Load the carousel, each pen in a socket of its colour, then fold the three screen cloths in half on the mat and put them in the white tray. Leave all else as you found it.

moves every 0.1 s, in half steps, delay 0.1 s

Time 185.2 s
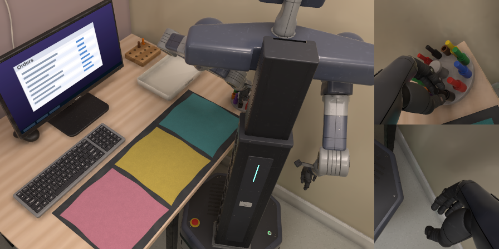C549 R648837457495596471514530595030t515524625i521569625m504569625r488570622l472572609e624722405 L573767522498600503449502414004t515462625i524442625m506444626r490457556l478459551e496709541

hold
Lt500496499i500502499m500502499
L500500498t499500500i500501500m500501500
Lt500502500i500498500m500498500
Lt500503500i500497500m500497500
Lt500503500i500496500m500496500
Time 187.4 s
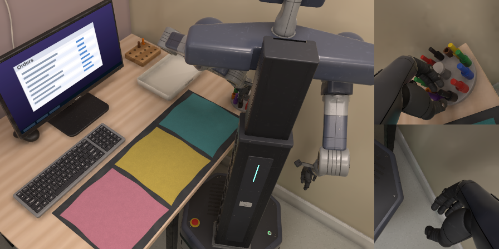C549 R648837457495596471514530595030t515524625i521569625m504569625r488570622l472572609e624722405 L573763522498600503449502414019t515471625i524436625m506436626r490460566l478461559e495708541

L457468535
L442472545
L435476552500498498500e402398452
L432480557500494498500
L428486559500488500500
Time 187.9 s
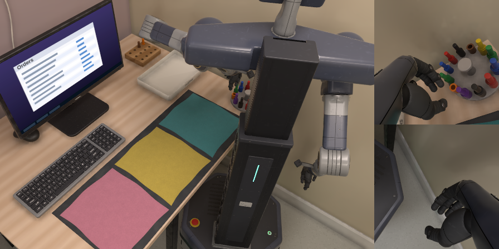C549 R648837457495596471514530595030t515524625i521569625m504569625r488570622l472572609e624722405 L561755532499600503449502414019t515471625i524436625m506436626r490460566l478461559e476688535

L427492564500480500500
L425496566500476500500e454442436
L423498566500474500500e470448446
L423498568500474498500e478454451
L423498568500474498500e484462458
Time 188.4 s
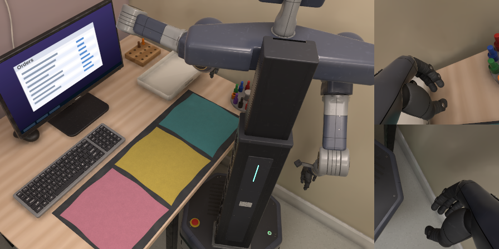C549 R648837457495596471514530595030t515524625i521569625m504569625r488570622l472572609e624722405 L538753552498600502468502405019t515471625i524436625m506436626r490460566l478461559e459667515

L423500566500474500500e492468471
L423500566500474500500
L425500568500474500500
L425498568500474500500
L425498566500474500500e504480501
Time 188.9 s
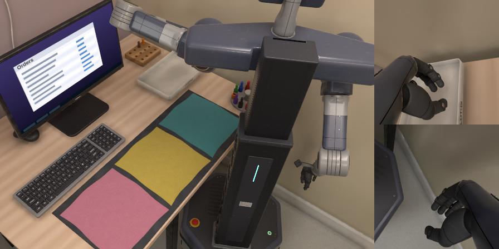C549 R648837457495596471514530595030t515524625i521569625m504569625r488570622l472572609e624722405 L517753571499600501493501400019t515471625i524436625m506436626r490460566l478461559e458660509

L423498566500474500500e507480507
L423498568500472500500
L423498568500472500500e499514506
L425498566500474500500
L423500564500474500500
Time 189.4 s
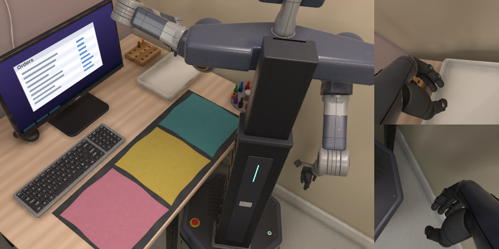C549 R648837457495596471514530595030t515524625i521569625m504569625r488570622l472572609e624722405 L495753590500600500518500402019t515471625i524436625m506436626r490460566l478461559e459660512

L423500566500474500500
L425498566500474500500e513514530
L427500566500476500500e515516532
L428504561500480502500e515524532
L431508555502488502500e513532530
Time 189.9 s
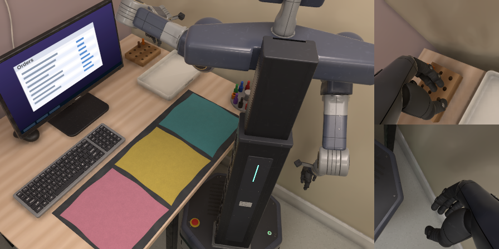C549 R648837457495596471514530594030t515524625i521569625m504569625r488570622l472572609e624722405 L476753607500600499539499408019t515471625i524436625m506436626r490460566l478461559e462663518

L436512548502494500500
L440516545
L444518545
L453520535
L465522525
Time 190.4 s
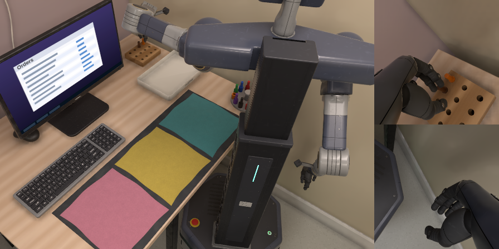C549 R648837457495596471514530594030t515524625i521569625m504569625r488570622l472572609e624722405 L459758621501600499545499411019t515471625i524436625m506436626r490460566l478461559e465675525

L480524515
L493526505
L498528498
L500528498e509512509
L502522500e509508509
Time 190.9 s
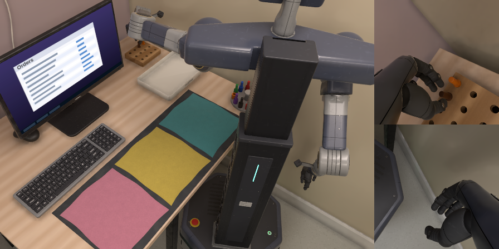C549 R648837457495596471514530594030t515524625i521569625m504569625r488570622l472572609e624722405 L453765625501600499545499411019t515471625i524436625m506436626r490460566l478461559e468684529

L502514500e507506503
L502506498e502504500
Le500502498
hold
hold
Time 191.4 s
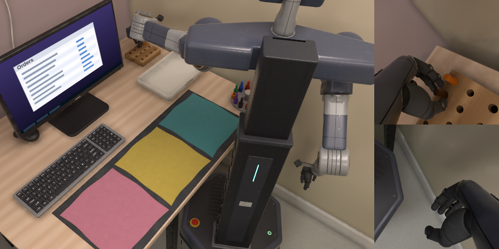C549 R648837457495596471514530594030t515524625i521569625m504569625r488570622l472572609e624722405 L453769625500600500545500411019t515471625i524436625m506436626r490460566l478461559e470686530

L502498498t500493500i500504501m500506500
hold
Li500505500m500506500
Lt500494499i500507499m500506499
Lt500494499i500507499m500506499
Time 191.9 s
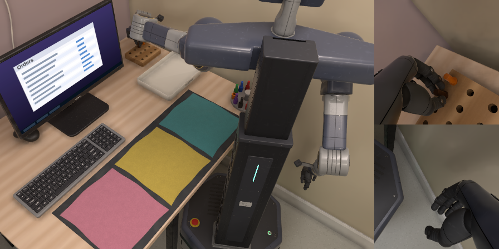C549 R648837457495596471514530594030t515524625i521569625m504569625r488570622l472572609e624722405 L454769625500600500545500411007t515464625i524442626m506442626r490460566l478461559e470686530

Lt500499500m500501500
Lt500498499i499501500m500502499
Lt500493497i499501499m500503498r500500499l501500499
Lt501488496i499503498m500506497r500500497l501500497
Lt501490497i499503499m500504498
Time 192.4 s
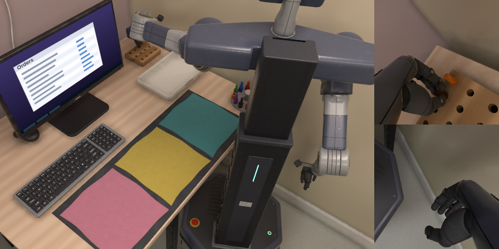C549 R648837457495596471514530594030t515524625i521569625m504569625r488570622l472572609e624722405 L453769625500600500545500411004t515463624i524444625m506444626r490460565l479461558e470686530

Lm500505498r500500497
Lt500492498r500500497l501499497
hold
Lr500500497
Lr500500497l500500498
hold
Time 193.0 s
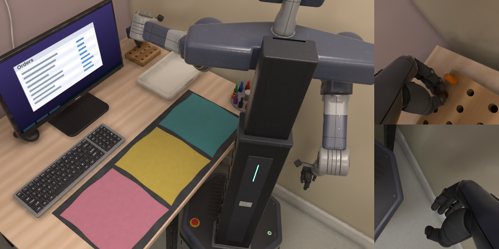C549 R648837457495596471514530594030t515524625i521569625m504569625r488570622l472572609e624722405 L453769625500600500545500411004t515463625i524444626m506444626r490460560l479460554e470686530

hold
Li499504498r500499498l500499499
L502496498
hold
Lr499499499l500499499
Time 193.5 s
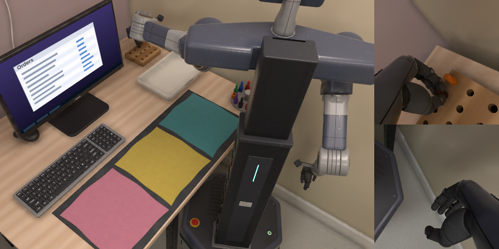C549 R648837457495596471514530594030t515524625i521569625m504569625r488570622l472572609e624722405 L454769625500600500545500411004t515463625i523444625m506444626r491459557l479459552e470686530

hold
hold
L502494498r500498499
L502488498
L502480498
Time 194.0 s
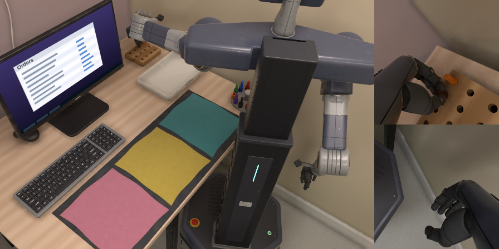C549 R648837457495596471514530594030t515524625i521569625m504569625r488570622l472572609e624722405 L454768625500600500545500411004t515463625i523444625m506444626r490457556l478458551e469685529

L502472498
L502462498
L502454498
L505446495
L513442490
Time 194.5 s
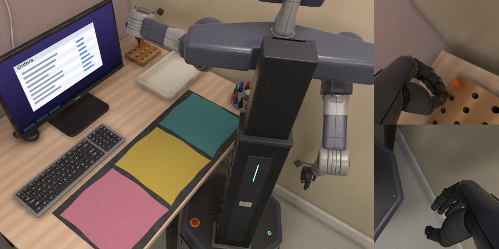C549 R648837457495596471514530594030t515524625i521569625m504569625r488570622l472572609e624722405 L454758625500600500545500411004t515463625i523444625m506444626r490457556l478458551e467679527

L529452477e487446482
L545464463
L562476452
L569484447t499491497
L573488447500504500500t500489496m500506497e495456479
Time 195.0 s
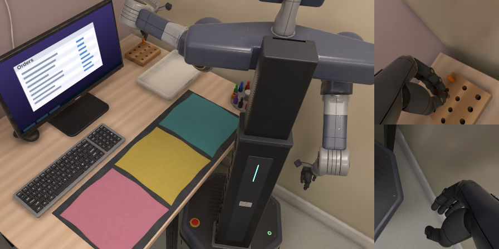C549 R648837457495596471514530594030t515524625i521569625m504569625r488570622l472572609e624721405 L465750616500600500545500411004t515463625i523444625m506444626r490457556l478458551e464667522

L577490446500510500500t500488496i499504499m499507497
L581494447500518500500e486492474
L584496453500524498500
L582500453500526498500t500489496i499505498
L584500455500528500500
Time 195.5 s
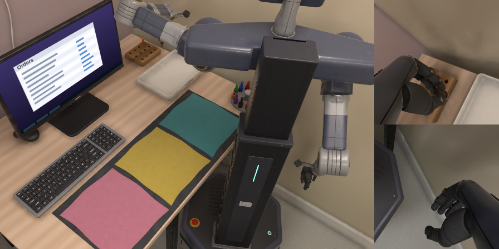C549 R648837457495596471514530594030t515524625i521569625m504569625r488570622l472572609e624722405 L489748601500600501528501404003t515462624i523444625m505444626r490457556l478458551e461661515

L586500455500530500500e497494492
L586500453500530500500e502494500
L584500453502528500500e500500500
L584500453502528498500e500504502
L584500453500528498500e503506508
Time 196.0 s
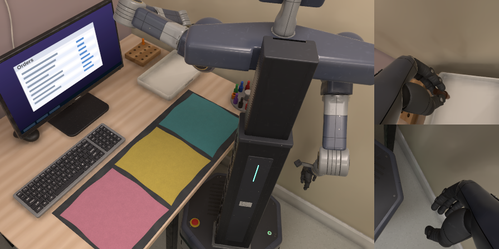C549 R648837457495596471514530594030t515524625i521569625m504569625r488570622l472572609e624722405 L510748590500600502504502400003t515462624i523444625m505444626r490457556l478458551e460660514

L584500455500528500500e506508515
L584500455500528500500e509510521
L584502453502528500500e510510523
L584502453502530500500
L584500453500528500500
